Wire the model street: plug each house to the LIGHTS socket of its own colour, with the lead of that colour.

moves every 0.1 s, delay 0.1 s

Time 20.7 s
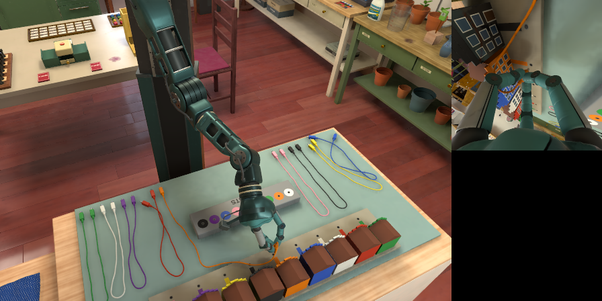C544 R530698361539586468524524594001t500487653i501500648m488507653e471636446

R498507501
R499507501499500500500
R499507501
R500506501
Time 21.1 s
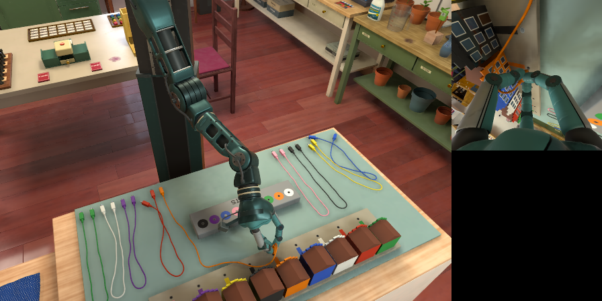C544 R530701362539586467524525594001t500487653i501500648m488507653e471636446

R501505501
Rt500513494i494497496m517490490
R499504499t500515492i492496494m519489488
R497505498t500516491i491495493m520488487
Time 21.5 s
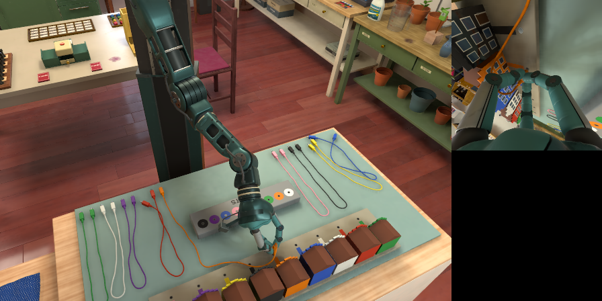C544 R530701362540585466524526594001t500488653i500500648m488507653e472636446

R499505500
R502504502
R501505501t500516492
R500506498
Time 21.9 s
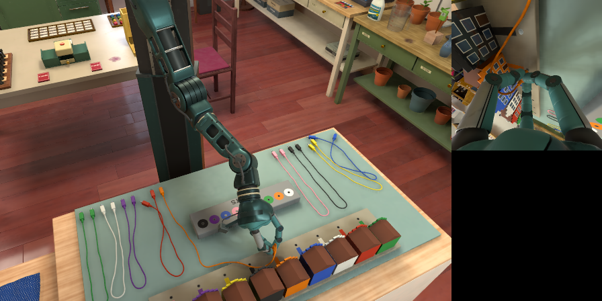C544 R530702362540585466524526594001t500488653i500500648m488507653e472636445

R500507498
R501508500
hold
hold
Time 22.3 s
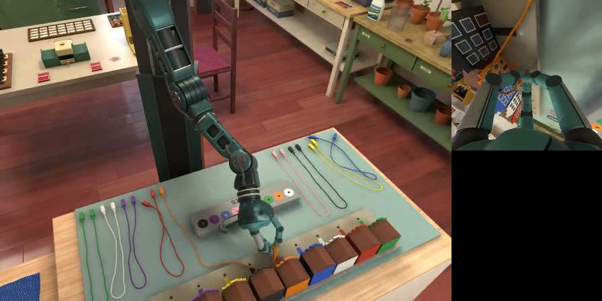C544 R530702361540585466524526594001t500488653i500500648m488507653e472635445

R499505501
R498503503
R499502503
R500502503
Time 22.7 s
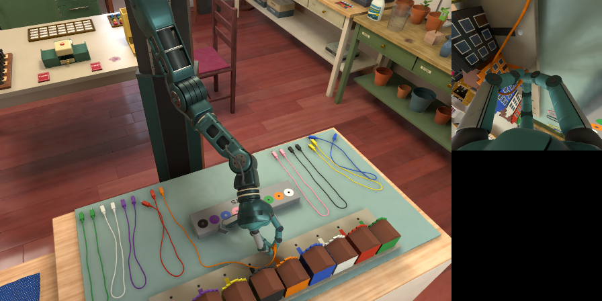C544 R530702361540585466524526594001t500488653i500500648m488507653e472636445

R498502502
R497503500
R499503500
R501503502
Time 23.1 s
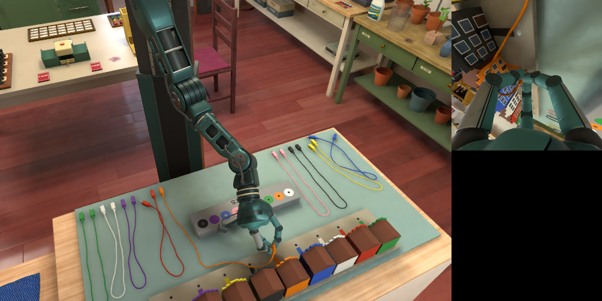C544 R529702362540585466524526594001t500488653i500500648m488507653e471636446

R501503501i492496495
R500504498
R500505498
R501507500
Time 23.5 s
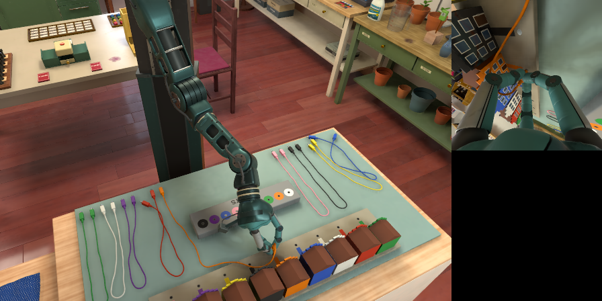C544 R530702362540585466524526594001t500488653i500500648m488507653e472636445

hold
hold
hold
R501508500
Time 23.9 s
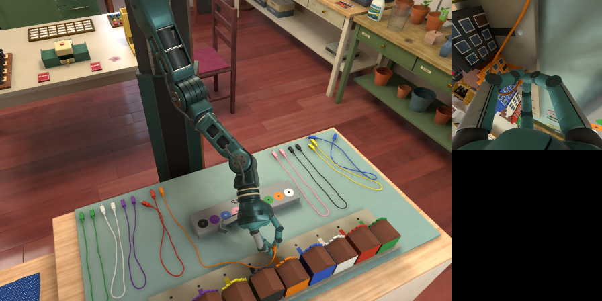C544 R530702361540585466524526593001t500488653i500500648m488507653e472635445

R501509500
R501510500
R501511500m519487487
R501511500m519487487
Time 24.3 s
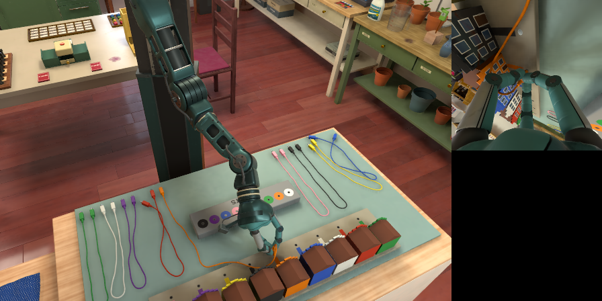C544 R530703361540585466524526593001t500488653i500500648m488507653e472635444

Ri491495494m519489488
hold
hold
R500511500500501500500t500519490i489494492m522487486
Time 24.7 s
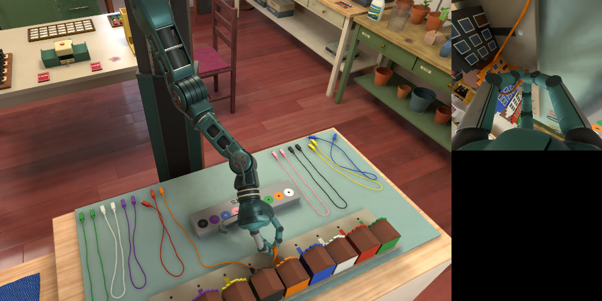C544 R530703361540585466524526593001t500488653i500500647m488507653e473635444

R499512501499501498500t500519489i488493491m523487485
R499511500503500499500
R500510498507500500500
R502509497506500504500
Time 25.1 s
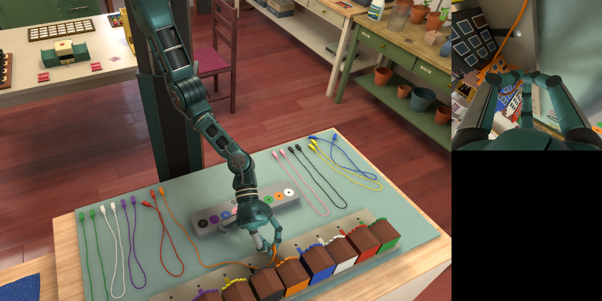C544 R530703362542584465526526593001t500488653i500500647m488507653e472636445

R503510499502500507500
R503510502497500507500
R502511503495500504500
R501509501498500500500
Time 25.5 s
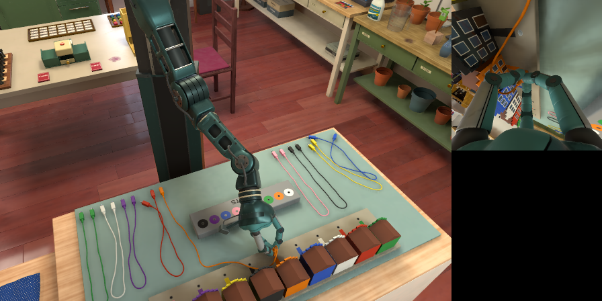C544 R530703361537586466524526593001t500488653i500500647m488507653e474634443

R499508500503500498500
R499507500504500498500
hold
hold
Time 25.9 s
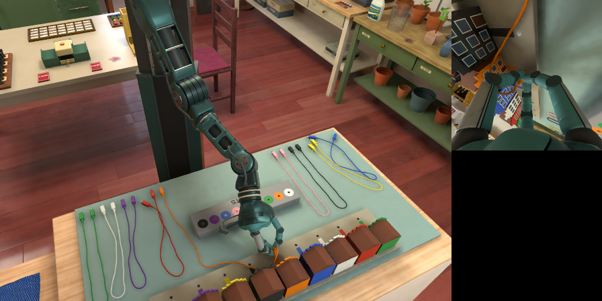C544 R530704361539585466525526593001t500488653i500500647m488507653e473634444

R499503500501500501500
R499499501
R499498501
hold
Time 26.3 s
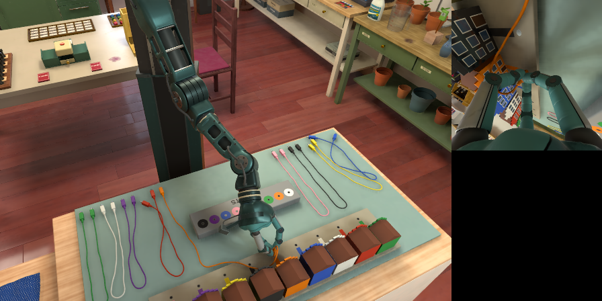C544 R530703361539586466525526594001t500488653i500500648m488507653e473635445

hold
R500500500t500515493i491495493m518490489
Rt500505498i497498498m506496497
Rt500499500i501500500m499500500
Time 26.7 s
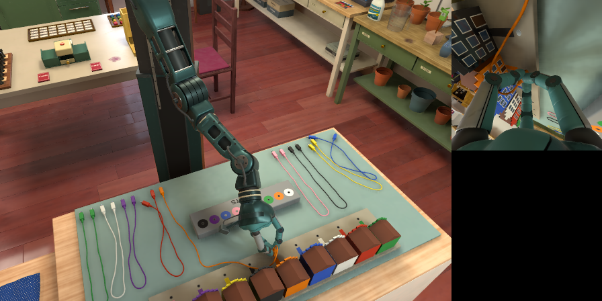C544 R530703361539586467524525594001t500488653i500500648m488507653e473635445

Ri502501500
R500499499t500499499i502501500m499501499
R500498500t500498499i503502500m498501499
R500498500t500495499i508504501m496503499
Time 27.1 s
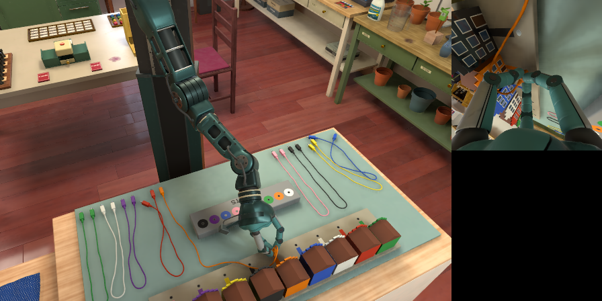C544 R530703361539586467524525594004t500485653i501501647m486508653e473635445

Rt500493500i512507504m494503500
R500499500t500496500i512507504m496502500
Ri509505503m499500500
Ri506503502
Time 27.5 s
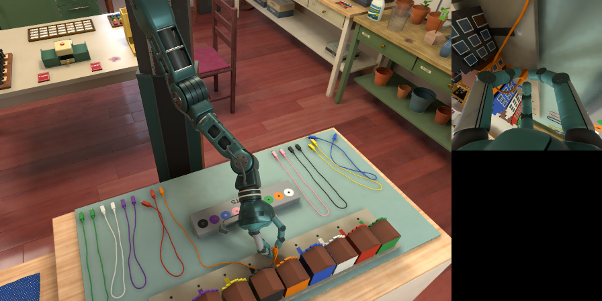C544 R530703361539586467525525594020t500479653i511507650m481511653e472635445

hold
R500499500
R498492502501500501500
R496483503502501502500
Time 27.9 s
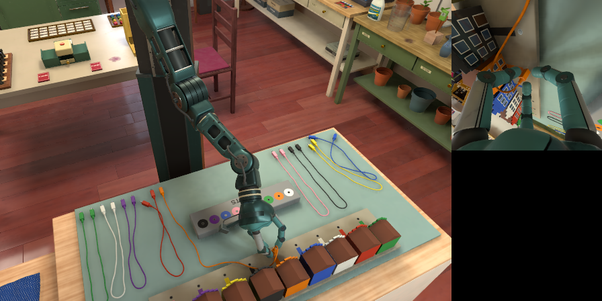C544 R530702361539586467525525594024t500479653i517510652m482510652e472635445

R495469504506502504500
R494459505511503507500
R492451507514504510500
R487450511516505511500
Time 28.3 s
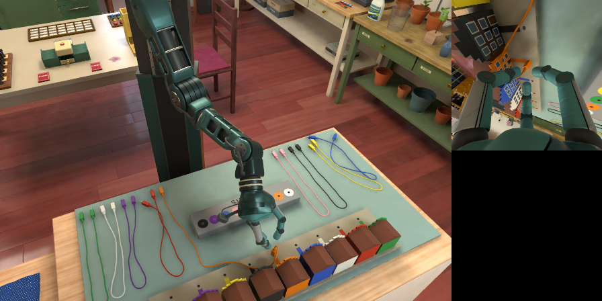C544 R528691363533591473526519595024t500479653i517510652m482510652e472636446

R478456519517505512500
R468467527517505512500
R460480532517505512500
R456490534516506512500
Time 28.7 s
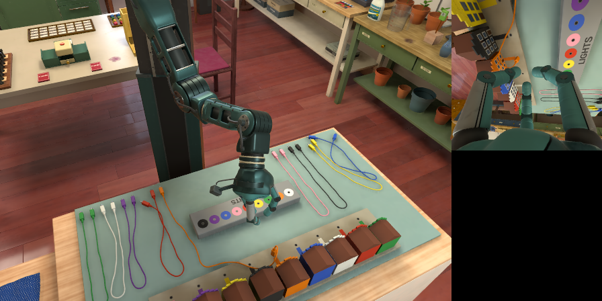C544 R519673371516598492531502595024t500479653i517510652m482510652e474633442

R455497535516506512500
R455501534516506512500
R454505533517505512500
R454509531516505512500
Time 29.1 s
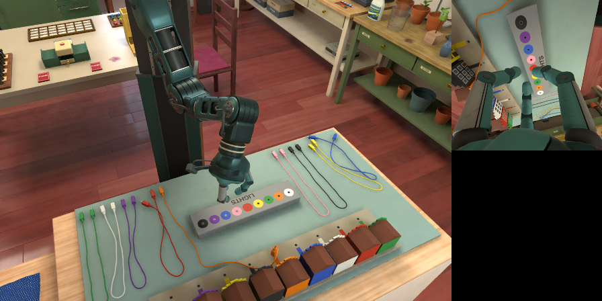C544 R500671386500599514539487591024t500479653i517510652m482510652e470635443

R452514527516506512500
R452519523516506511500
R451525518516505511500
R453530513515505511500
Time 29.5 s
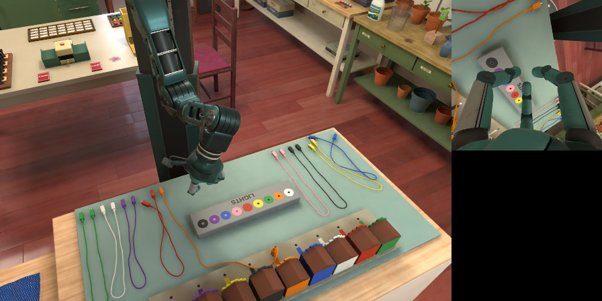C544 R480676398486592536549474583024t500479653i517510652m482510652e463639445

R455534509515505512500
R457536507514505511500
R462535507513504510500
R468532508511504509500
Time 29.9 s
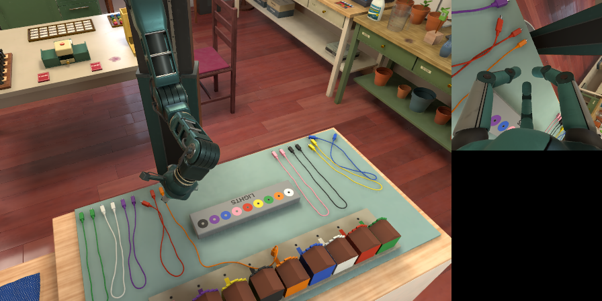C544 R460690403476578557560466572024t500479653i517510652m482510652e458639443

R479526508507502506500
R489520508503501503500
R495513507501500501500
R498508505
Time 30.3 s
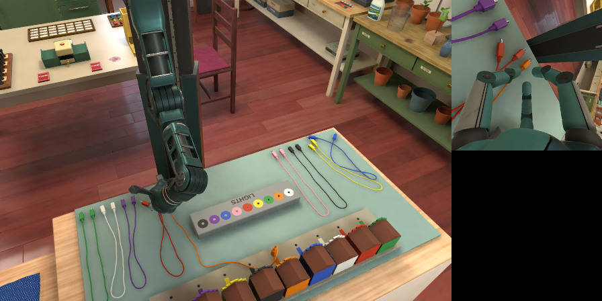C544 R450701406471568567566463566024t500479653i517510652m482510652e456637439

hold
R500501500500500500500
hold
R500500500
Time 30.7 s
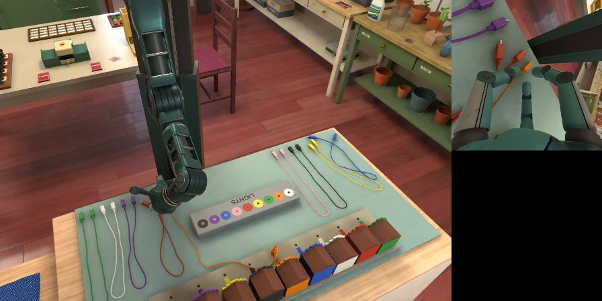C544 R449703408471568567566463566024t500479653i517510652m482510652e456638440

R500500502
R498500507503499502500
R497502512507498503500
R496506514509497504500
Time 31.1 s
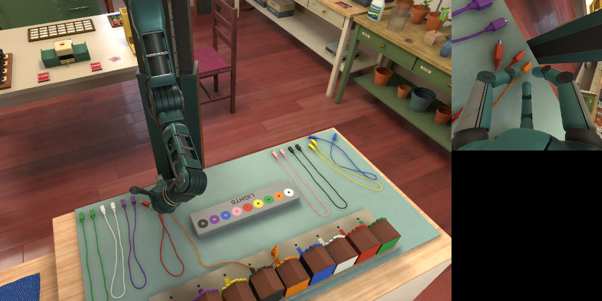C544 R449703409470567568566463565024t500479653i517510652m482510652e456638440

R497510513508497504500
R498510508506498503500
R499508503
R499506501501500500500
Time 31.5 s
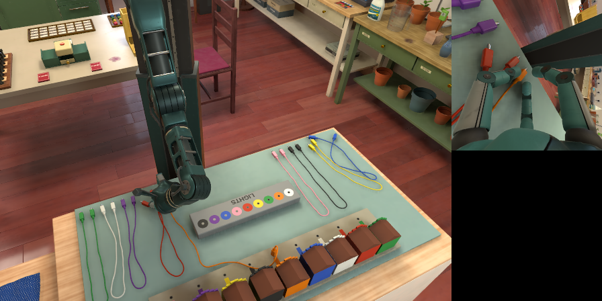C544 R447706414464557574566459563023t500480652i517510652m482510652e458635437

R499504501
R499502501
hold
hold
